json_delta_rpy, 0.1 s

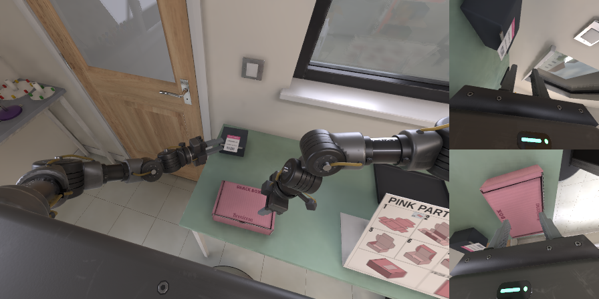R 394 -42 1006, 0 28 -96, -100 1 0, 60. L 595 163 1001, 68 -72 -13, 19 0 98, 30. Base. Camera 122 19 1621, 58 15 -80, 25 -97 0

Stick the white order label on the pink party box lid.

{"left": {"position": {"x": -2.4, "y": -2.6, "z": -14.7}, "rotation": {"roll": 0.6, "pitch": -2.0, "yaw": 4.5}}}
